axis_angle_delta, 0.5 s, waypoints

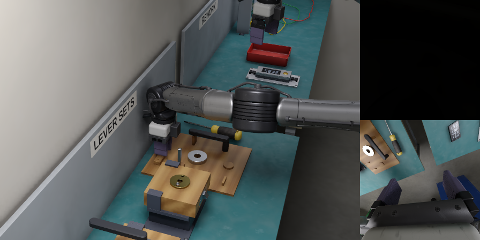R 516 38 313, 0 0 -100, 0 -100 0, 94. L 647 379 37, 0 0 -100, 23 -97 0, 22. Camera -11 1336 861, 45 -72 -53, -84 -55 3

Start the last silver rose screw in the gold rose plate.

right position: 0.0 0.0 0.0; rotation: 0.00 -0.02 1.00 0.1
left position: 0.0 0.0 0.0; rotation: -0.22 0.05 -0.97 0.9; gripper: 0.0
